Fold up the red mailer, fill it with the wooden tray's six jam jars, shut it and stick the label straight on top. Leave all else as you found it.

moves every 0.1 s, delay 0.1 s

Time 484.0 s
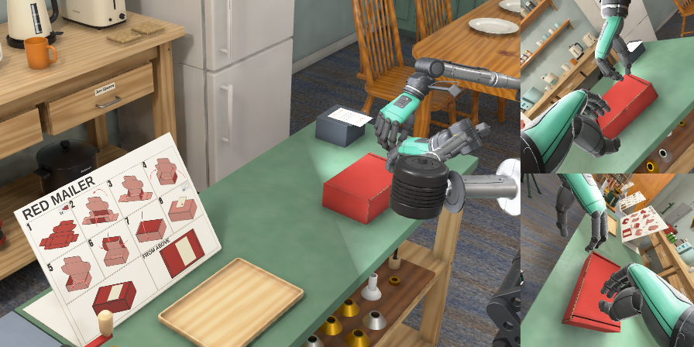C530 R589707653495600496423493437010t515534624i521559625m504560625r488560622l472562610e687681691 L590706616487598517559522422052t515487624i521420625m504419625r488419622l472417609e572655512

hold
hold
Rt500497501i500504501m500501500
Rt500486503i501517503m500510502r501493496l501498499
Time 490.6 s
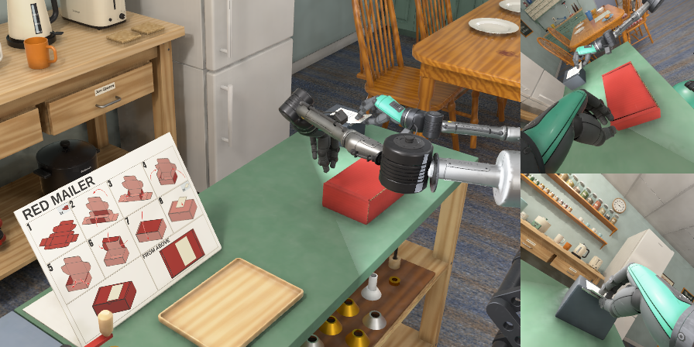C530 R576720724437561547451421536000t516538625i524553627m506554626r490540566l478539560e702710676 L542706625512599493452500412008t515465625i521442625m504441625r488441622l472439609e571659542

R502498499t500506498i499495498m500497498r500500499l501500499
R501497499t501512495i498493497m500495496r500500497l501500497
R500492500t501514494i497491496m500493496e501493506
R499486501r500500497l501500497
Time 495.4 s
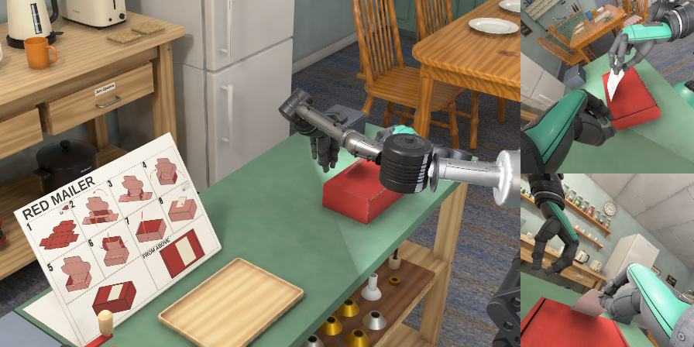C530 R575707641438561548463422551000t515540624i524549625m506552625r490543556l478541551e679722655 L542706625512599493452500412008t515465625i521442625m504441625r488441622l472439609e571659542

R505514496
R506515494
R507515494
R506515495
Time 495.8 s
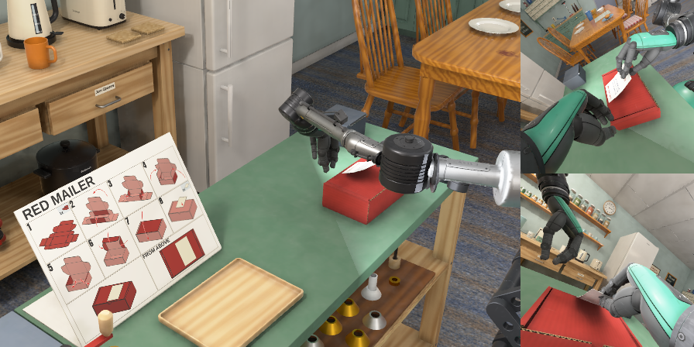C530 R577713639438561548463422551000t515540624i524549625m506552625r490543556l478541551e683723654 L542706625512599493452500412008t515465625i521442625m504441625r488441622l472439609e571659542

R503510497
hold
Rt504516495i499497499
hold
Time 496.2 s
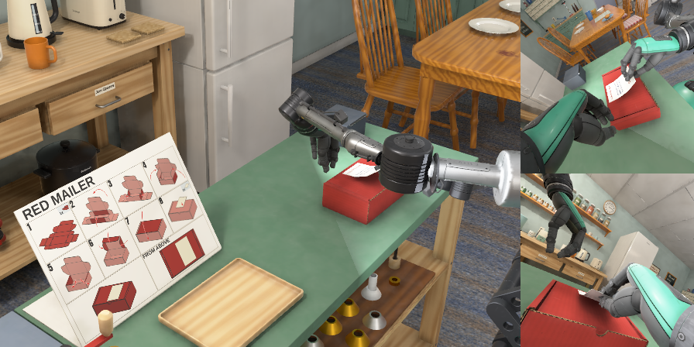C530 R578715639438561548463422551000t515540624i524549625m506552625r490543556l478541551e684724653 L542706625512599493452500412008t515465625i521442625m504441625r488441622l472439609e571659542

L502500502
L512504514
L524509527e503501514
L530512534e505502518
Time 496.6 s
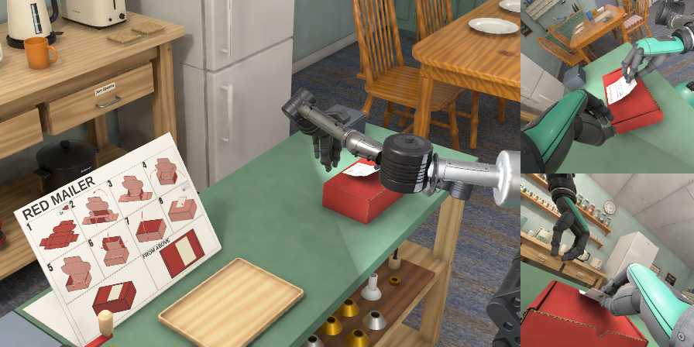C530 R578715639438562548463422551000t516541625i524550626m507552625r490543556l478541551e684724653 L546708631513599493452500413008t515465625i521442625m504441625r488441622l472439609e571659545

L529511535e506503520
L528513532e506505521
L525514529
L521515523
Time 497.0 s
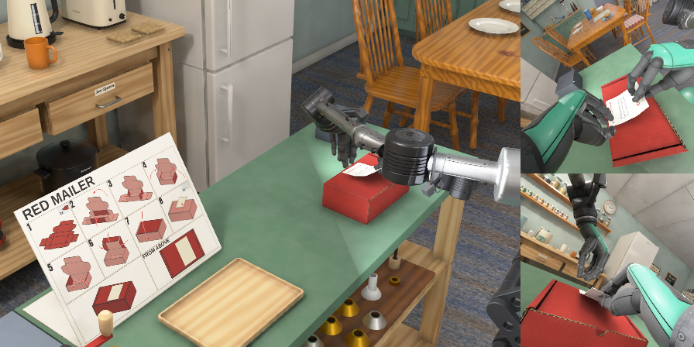C530 R578715639438562548463422551000t516541625i524550626m507552625r490543556l478541551e684724653 L559715646512599493451500413008t515465625i521442625m504441625r488441622l472439609e574661554

L517517517
L511516511
L506514507
L503508503
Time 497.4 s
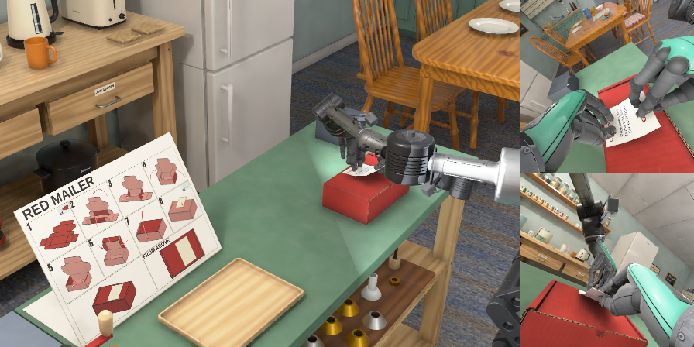C530 R578715639438562548463422551000t516541625i524550626m507553625r490543556l478541551e684724653 L563720651512599493452500412008t515465625i521442625m504442624r488441622l472439609e576665559

L501504500
Lm500498502
Lt500499499
hold
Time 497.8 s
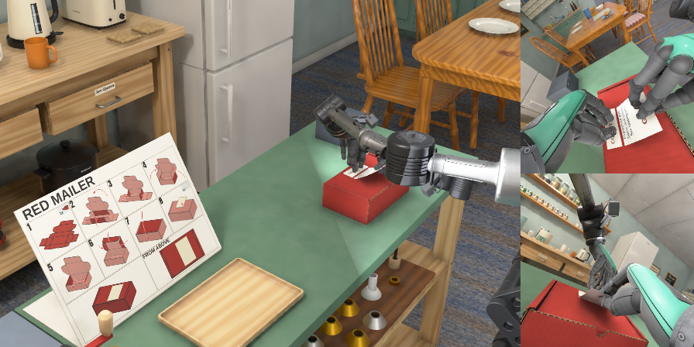C530 R578715639438561548463422551000t516541625i524550626m507553625r490543556l478541551e684724653 L563721651512599493452500412008t515465625i521442625m504444624r488441622l472439609e576665559

L500504499t499499499
L500505499m500496503
hold
L500506498m500494503
Lm500494504
Lm500493504
Lt500501501m499492505
hold
Lm499491505
hold
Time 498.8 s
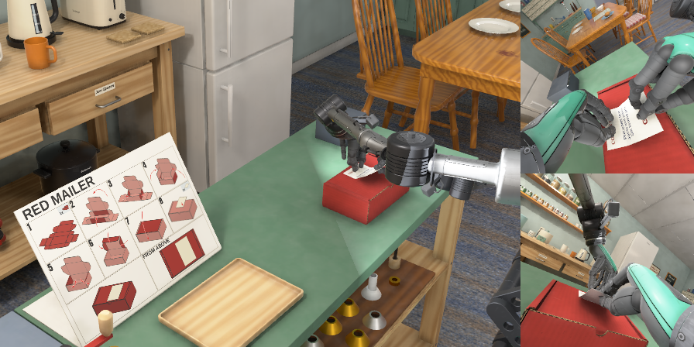C530 R578715639438561548463422551000t516541625i524550626m507553625r490543556l478541551e684724653 L563721651512599494452501412006t515464624i521442625m504444624r488441622l472439609e576665558

Rt502512496i499497499m499494498 Lm500490505
Rt501504499i500499500m500498499 Lm500489505
Rt500499500i500501500m500501500 Lt501502500
Rt500499500 Lm499488505
Rt500498500i500502501m500502500 Lm499488506
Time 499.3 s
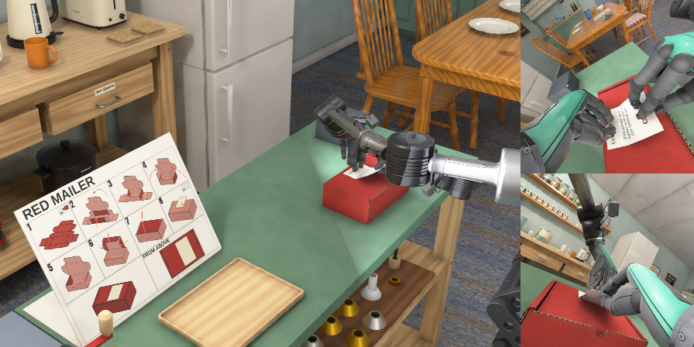C530 R578715639438561548463422551000t515539625i524551626m507554626r490543556l478541551e684724653 L563721651512599494452501412008t515465624i521442625m504444624r488441622l472439609e576665558

Rt500498500i500503501m500503500 Lt499500500m499488506
Rt500495499i499507500m500506499r500499501l500499501 Lt500499500m499487506
Rt500489499i500512500m500510500r500500503
Rt500488499i500512500m500508500r500499504l501498505 Lt500499500
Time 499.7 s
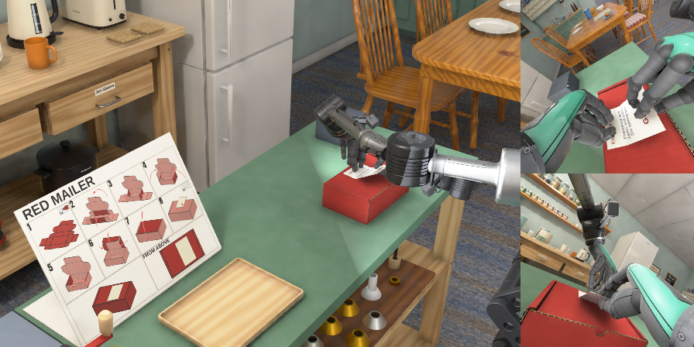C530 R578715639438561548463422551011t515533625i524558626m507560625r490542557l478541552e684724653 L563720651512599494452501412008t515465624i521442625m504443624r488441622l472439609e576665558

Rt501490499i500507499r500497504l501499504 Lm499486506
Rr500498505
Rr500500504l500500504 Lm500485506
R501499499t501499500r500500504
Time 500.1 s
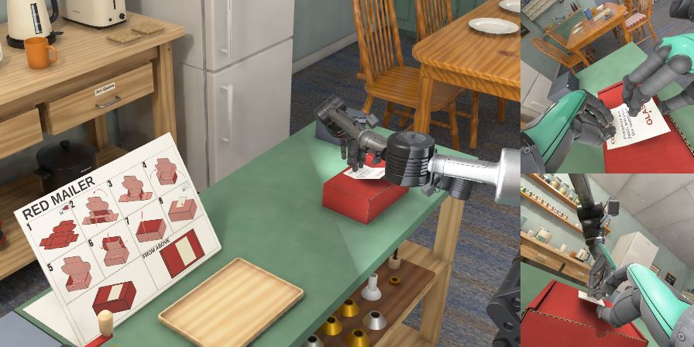C530 R578715639438561549463422551026t515524624i524565625m507565625r490540563l478539556e684724654 L563720651512599494452501412007t515465624i521442625m504443624r488441622l472439609e576665558

Rt501501500r500500502l501499502
R502499498t501502500r500500502l501500501 Lm499484507
R508499493t501503500r500500501
R515498488l500500501 Lm499484507
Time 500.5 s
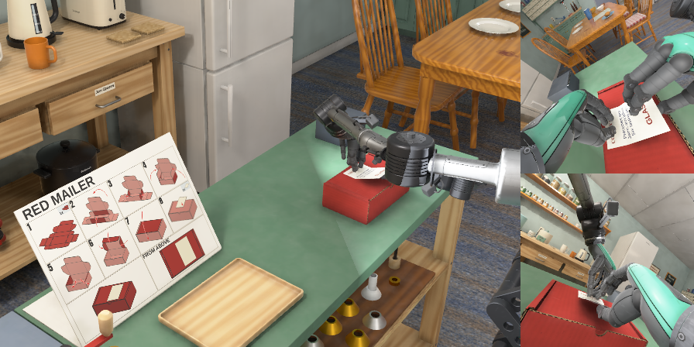C530 R579715638438561549463422551024t515526624i524565625m507565625r490540566l479539559e684724653 L563720651512599494452501412008t516464624i521442625m504441626r488441622l472439609e576665558

R519496487500499498500t500502500e508501500 L500508499
R520495492499498497500e509499505 Lm499486505
R521493500499497494500t500502500
R522489507498495492500
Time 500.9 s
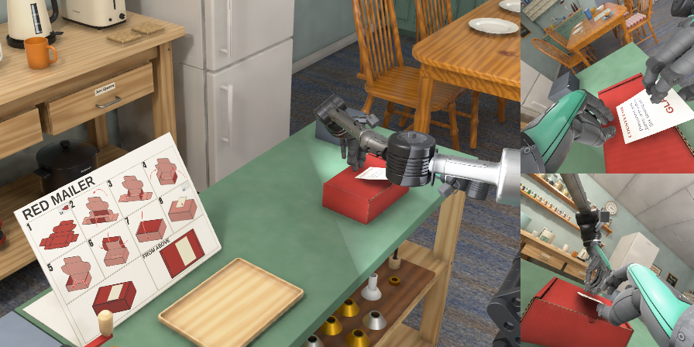C530 R589712634440566546456425550022t516528624i524565625m507565625r490540566l479539560e689724655 L563720651512599494452501412008t515465624i521442625m504441626r488441622l472439609e576665558

R523484513498493490500
R524483517498492488500t500501501 Lm499487504
R524483520497492487500
R517488516497494490500t499500501e513487520
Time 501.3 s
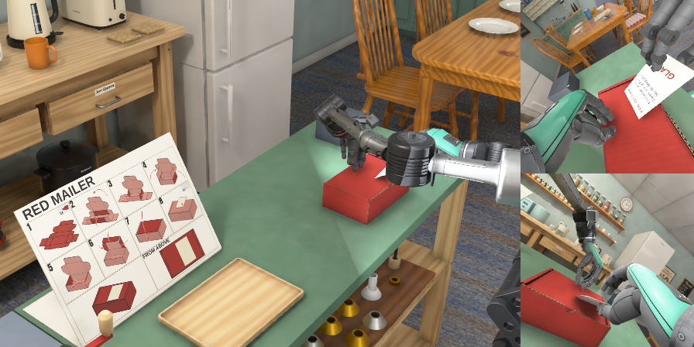C530 R599706640446575537441434546021t516529625i524565625m507565625r490540566l479539560e698720664 L563720651512599494452501412009t515465624i521442625m504440626r488441622l472439609e576665558

R507494508 Lm499488505
Lm499488505
hold
Rt500500499
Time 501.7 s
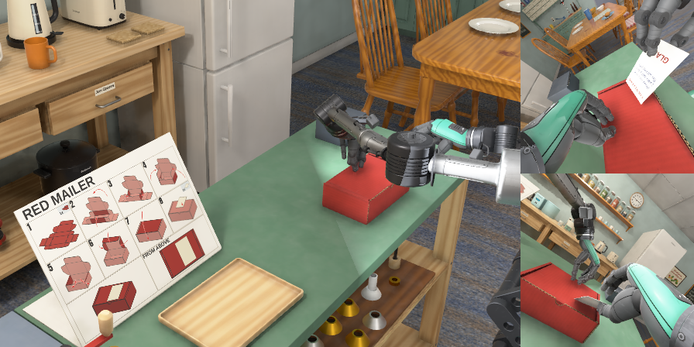C530 R601705642448578535437437546022t515528625i524565625m507565625r490540566l479539560e699718667 L563720651512599494452501412009t515465624i521442625m504440625r488441622l472439609e576665558

Lm499489505
hold
R498501501
Rt500499500
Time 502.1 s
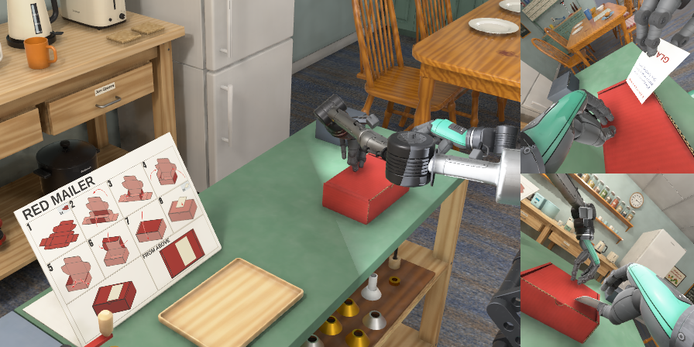C530 R601705642448578535437437546022t515528624i524565625m507565625r490540566l479539560e699718667 L563720651512599494452501412008t515465624i521442625m504441625r488441622l472439609e576665558

hold
Lm500489505
Lm500490505
hold
Rt500505500i500496500m500495500 L500502499
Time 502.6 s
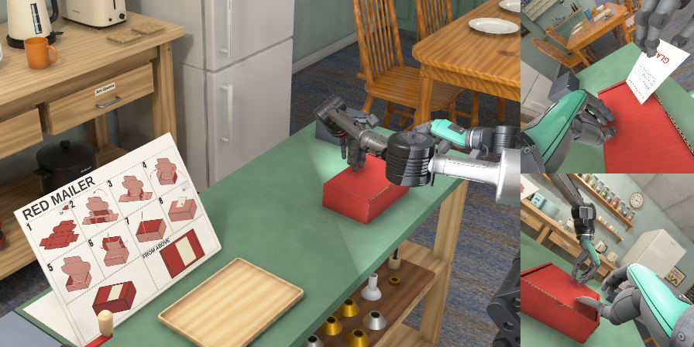C530 R601705642448578535437437546022t515527624i524565625m507565625r490540566l479539560e698718667 L563720651512599494452501412008t515465624i521442625m504441626r488441622l472439609e576665558

L500493499
R499500501i500496500m500495500 L494486491m499491503
Rt500504500i500495500m500495500 L481483476m500499500
Rt500504500m500495500 L472483464m500508496e490491473
